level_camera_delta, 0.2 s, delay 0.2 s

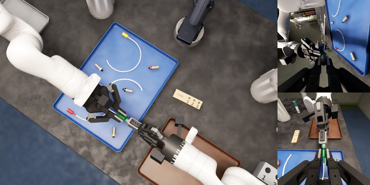R -49 809 99, 66 62 -42, -54 0 -84, 11. L 6 816 65, -83 19 53, 5 96 -28, 12. Camera 953, 2 98 20, 100 -2 0

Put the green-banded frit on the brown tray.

R500500500500500500489 L500500500540491475488
